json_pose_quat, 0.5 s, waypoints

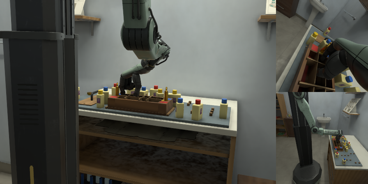R 83 528 67, -6 5 -100, -84 54 8, 21, tips 19 28 149, 20 82 150, 8 54 87, -13 49 80. Base. Camera 113 -706 327, 1 98 -19, 100 0 3
{"arm": {"position": [0.083, 0.528, 0.067], "rotation": [0.015, 0.480, -0.876, -0.040], "gripper": 0.021, "thumb": [0.019, 0.028, 0.149], "index": [0.020, 0.082, 0.150], "middle": [0.008, 0.054, 0.087], "ring": [-0.013, 0.049, 0.080]}, "base": [0.000, 0.000, 0.000]}

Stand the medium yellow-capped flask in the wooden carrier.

{"arm": {"position": [0.083, 0.544, 0.117], "rotation": [0.013, 0.455, -0.890, -0.034], "gripper": 0.019, "thumb": [0.020, 0.029, 0.149], "middle": [0.008, 0.052, 0.089]}}
